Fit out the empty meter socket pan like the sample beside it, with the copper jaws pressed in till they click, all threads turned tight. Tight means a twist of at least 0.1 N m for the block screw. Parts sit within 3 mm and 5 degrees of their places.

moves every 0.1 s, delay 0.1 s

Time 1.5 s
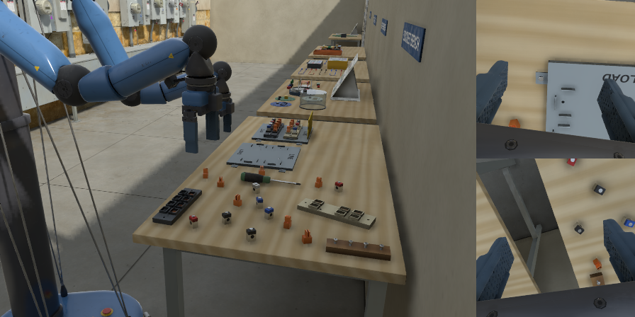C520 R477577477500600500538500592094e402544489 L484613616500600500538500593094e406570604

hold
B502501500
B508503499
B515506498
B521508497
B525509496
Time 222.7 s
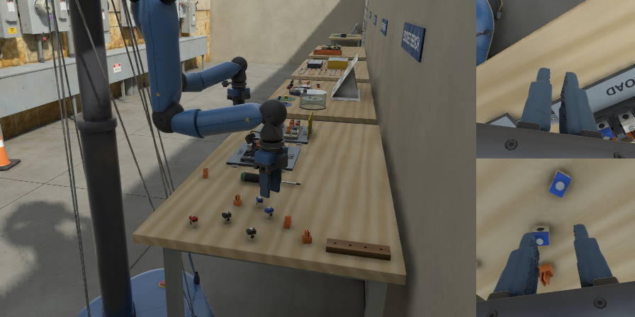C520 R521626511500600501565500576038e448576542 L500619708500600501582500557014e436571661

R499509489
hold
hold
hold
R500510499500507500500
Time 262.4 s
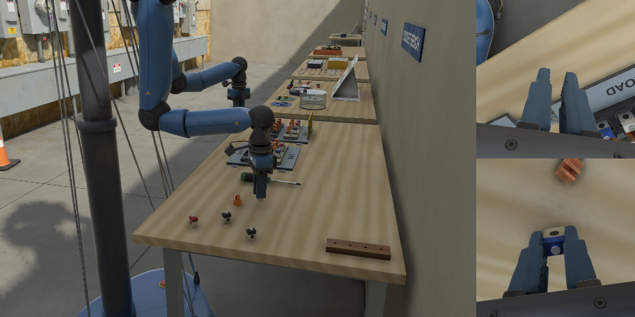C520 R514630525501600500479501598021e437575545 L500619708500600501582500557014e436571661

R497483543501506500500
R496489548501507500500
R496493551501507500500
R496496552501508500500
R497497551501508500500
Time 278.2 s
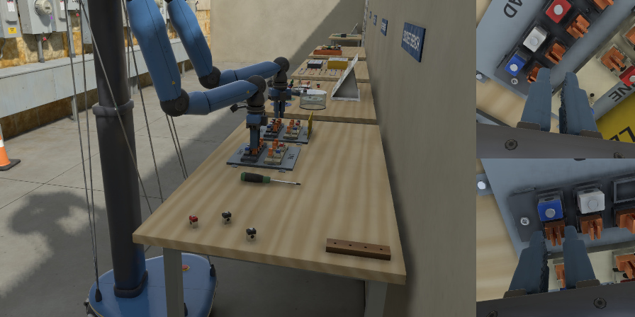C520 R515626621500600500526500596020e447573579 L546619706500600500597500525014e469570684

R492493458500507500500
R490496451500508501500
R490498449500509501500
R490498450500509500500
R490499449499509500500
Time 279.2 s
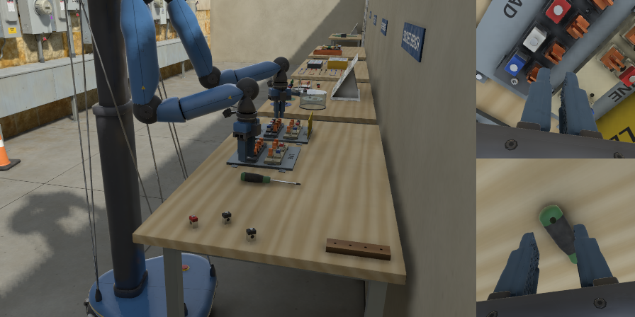C520 R505620570500600501554499584038e427576567 L546619706500600500597500525014e469570684

R491500449499509500500
R491501449499509500500
R490502448499509500500
R490502448499509500500
R491502448499509501500
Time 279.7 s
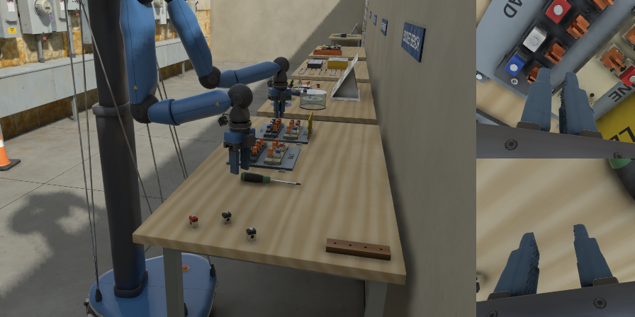C520 R499621543500600501568499574038e425576568 L546619706500600500597500525014e469570684

R491503448499510501500
R491504448499510500500
R491505448499509500500
R491508450499509500500
R492511454499508500500
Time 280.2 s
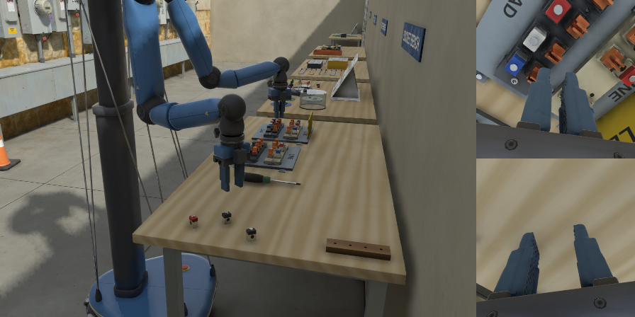C520 R494623515500600501580499560038e432576564 L546619706500600500597500525014e469570684

R494513465499506500500
R497513478499504501500
R499509490499502501500
hold
hold
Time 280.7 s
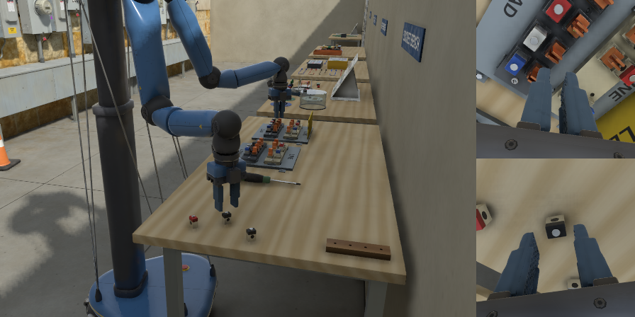C520 R491629499499600501585500552038e437575557 L546619706500600500597500525014e469570684

R500499500
R500501500
R500510501500501499500
R500519502
R500518501500501500500
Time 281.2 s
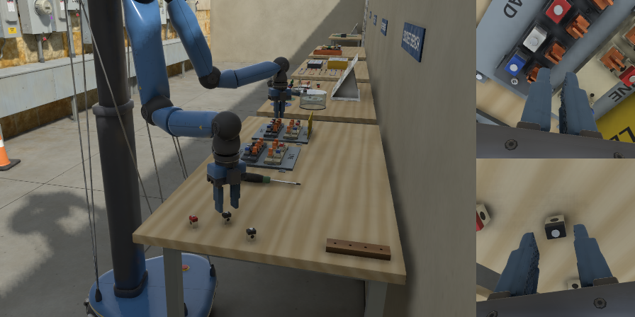C520 R491630499500600500585500552038e437575557 L546619706500600500597500525014e469570684

R500512500
R500505500
R500501500
hold
R500500500500500500462
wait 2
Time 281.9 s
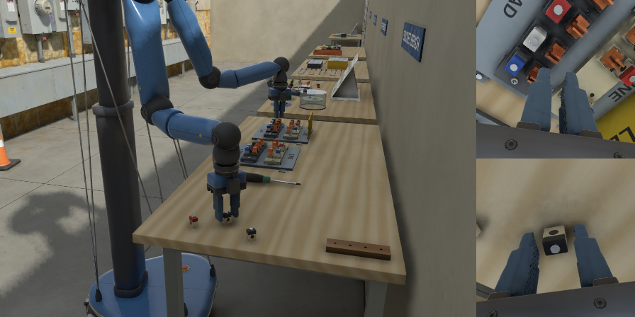C520 R491637499500600500586500551038e437575558 L546619706500600500597500525014e469570684

hold
hold
hold
hold
hold
R500487501
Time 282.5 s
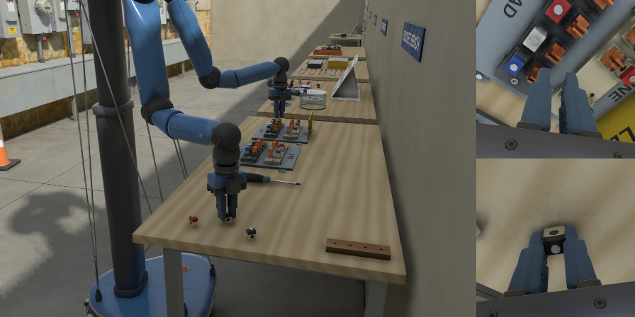C520 R491637499500600500586500551021e437575558 L546619706500600500597500525014e469570684

R501475503
R505471514500497500500
R509473527500494500500
R513479538500493500500
R516485545500493500500
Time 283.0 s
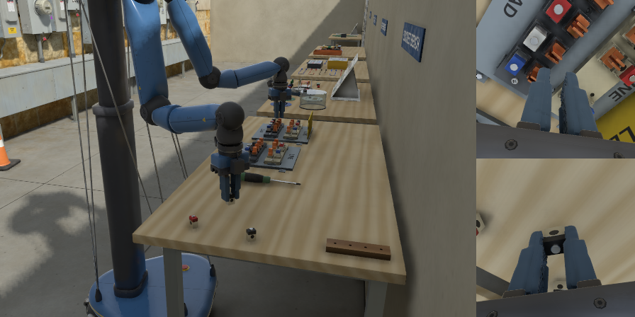C520 R494624507500600500583500556021e435575560 L546619706500600500597500525014e469570684

R518489549501493500500
R519492550501492500500
R519494550501492500500
R518495551501492500500
R518496551501492499500
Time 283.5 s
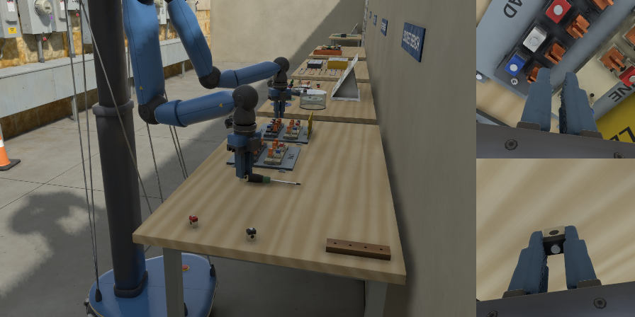C520 R504619534500600500574501567021e432576565 L546619706500600500597500525014e469570684

R519498551501492499500
R519498551501493500500
R519499551501493500500
R519500551501492500500
R520499551500492500500
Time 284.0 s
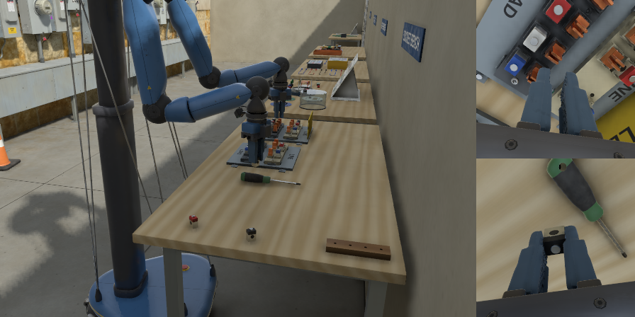C520 R513617559500600500565500576021e435576567 L546619706500600500597500525014e469570684

R519500551500492500500
R519500551501492500500
R520500551501492500500
R520500551501492500500
R519500551501492499500
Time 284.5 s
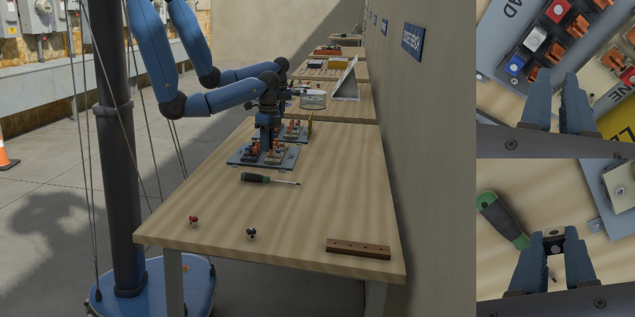C520 R525617590500600499551501586021e447574572 L546619706500600500597500525014e469570684

R519500551501493499500
R519501551501493500500
R519501551500492500500
R519500551500492500500
R519501550501492500500
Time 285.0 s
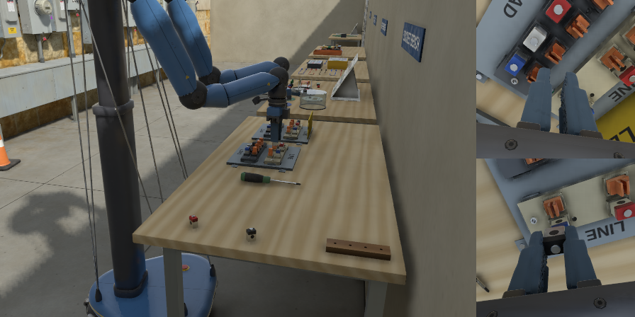C520 R535618618500600499538501593021e462568583 L546619706500600500597500525014e469570684

R519502550501492499500
R518502548501493499500
R514505538501495500500
R510509526
R505515513
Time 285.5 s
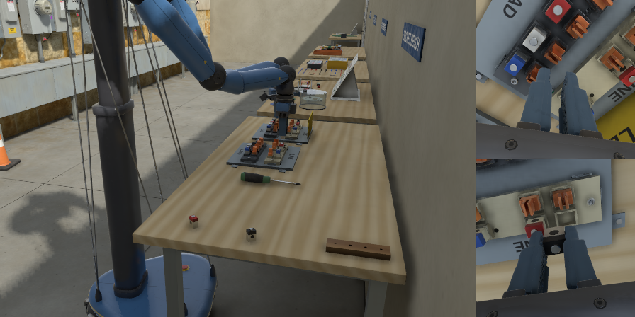C520 R544620643499600500526500596021e476555598 L546619706500600500597500525014e469570684

R502518503500500499500
R500512499
R500503499
hold
hold
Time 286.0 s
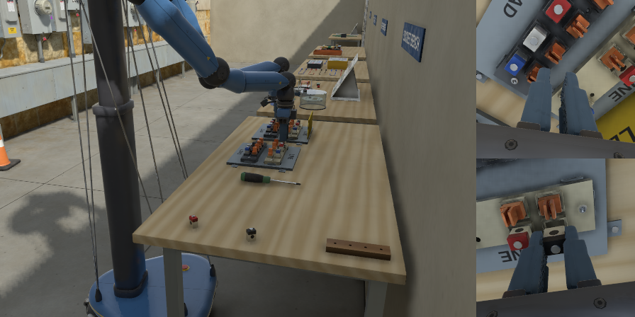C520 R545626644500600500526500597021e479552601 L546619706500600500597500525014e469570684

R499504500
R499508500
R500508500
R500506500
R500506500
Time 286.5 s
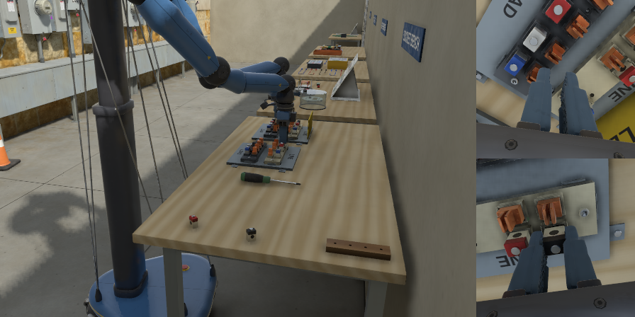C520 R545629644500600500526500597021e480551602 L546619706500600500597500525014e469570684

R500506500
R500503500
R500501500
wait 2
R500501500500500500510
R500501500500500500508
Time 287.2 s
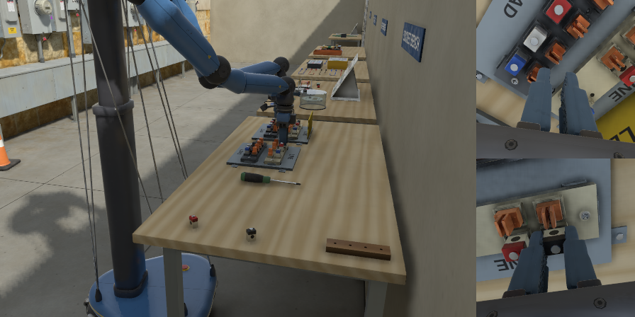C520 R545631645500600500526500597021e480551602 L546619706500600500597500525014e469570684

hold
hold
R500494500
R499482500
R498478493500501500500
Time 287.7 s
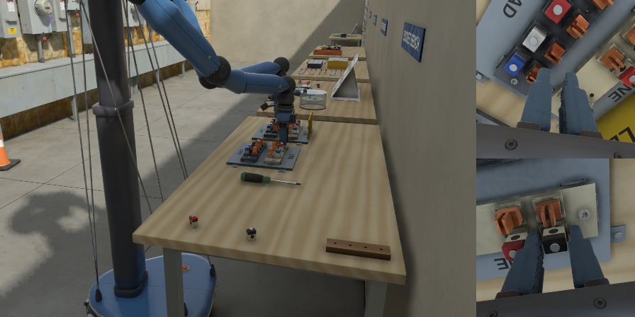C520 R545630645500600500526500597029e480551602 L546619706500600500597500525014e469570684

R495483481500502501500
R493489468500504501509
R490493457500507500500
R489496450500509500500
R488498447500509500500
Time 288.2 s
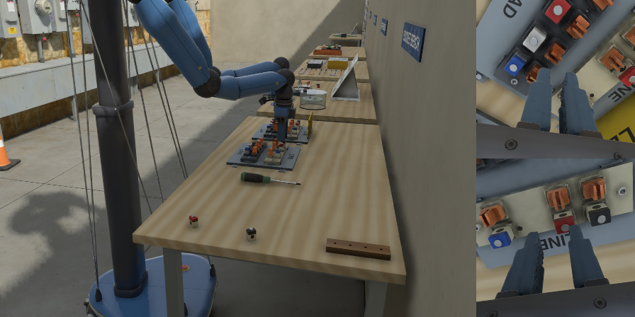C520 R542622632500600500532500595029e472560593 L546619706500600500597500525014e469570684

R488499447499508500500
R488499448499508500500
R489499449500509500500
R489500449500509501500
R489500449499508501500
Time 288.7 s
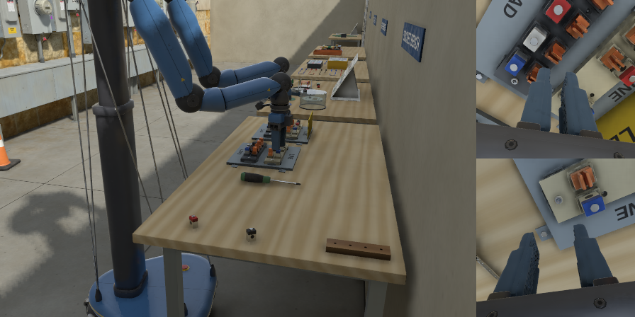C520 R535621600500600501549499587038e460570578 L546619706500600500597500525014e469570684

R489499449499508500500
R488499449499509500500
R488500449499509500500
R489500448500508500500
R489500449500508500500
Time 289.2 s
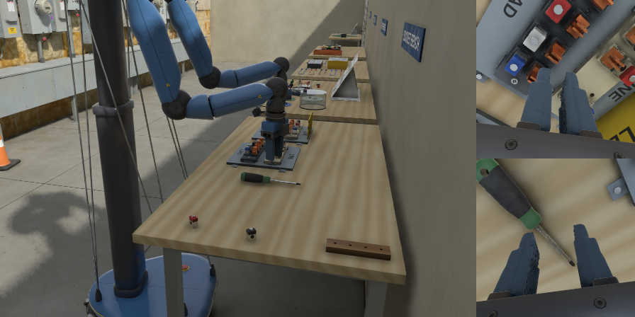C520 R529621575500600500561500579038e450573569 L546619706500600500597500525014e469570684

R489500449499509500500
R488500449499509500500
R489500449499508500500
R489500449499508501500
R489501448499508501500
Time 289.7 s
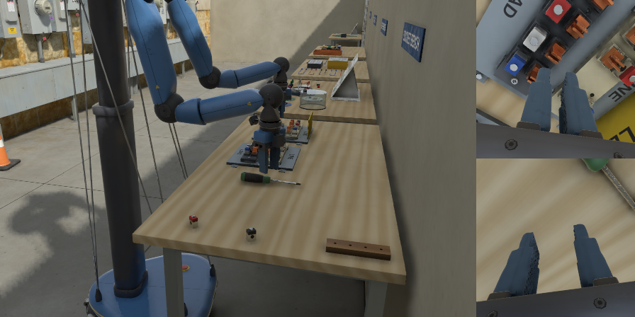C520 R523621547500600501573499568038e445574563 L546619706500600500597500525014e469570684

R489501448500508500500
R489501449500509500500
R489502449499509500500
R489502449499508500500
R489502449499508500500
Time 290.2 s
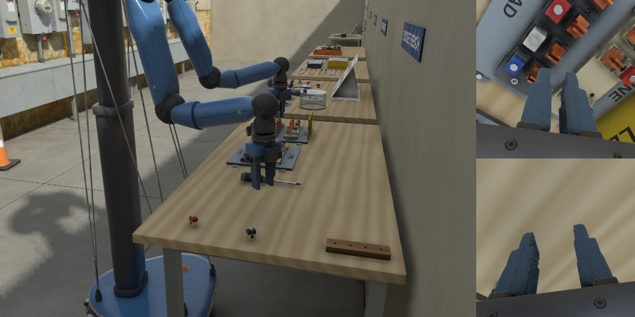C520 R516622516500600501584500554038e447573556 L546619706500600500597500525014e469570684

R489503449499509500500
R489504449499509500500
R489506449499508500500
R489508451500508500500
R491510459500507500500
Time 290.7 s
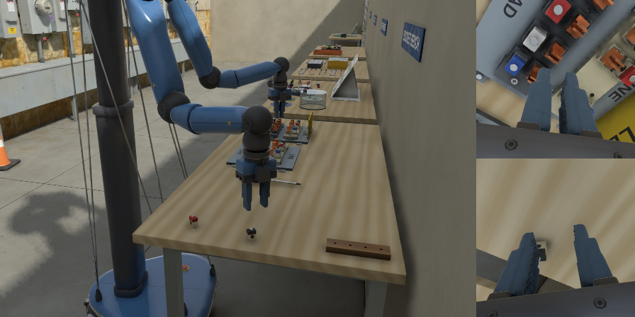C520 R509624487500600500592500540038e452570545 L546619706500600500597500525014e469570684

R494512472499505500500
R497510485499503500500
R498504495
R500500499
hold
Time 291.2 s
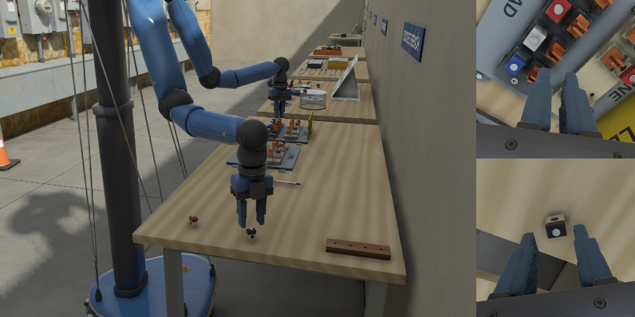C520 R507629477500600500594500533038e454566537 L546619706500600500597500525014e469570684

hold
R500510501
R500520502
R500518502
R501511501
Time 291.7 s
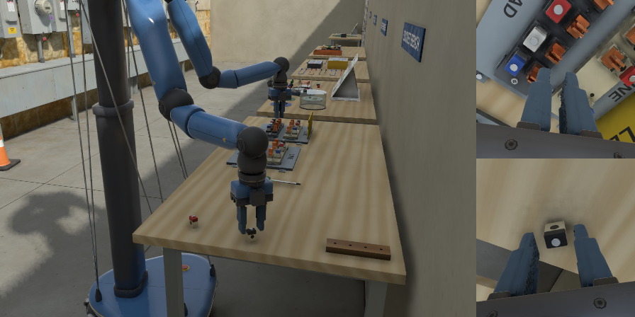C520 R507633477500600500594500534038e454566537 L546619706500600500597500525014e469570684

R500505500
hold
R500500500
R500500500500500500462
hold
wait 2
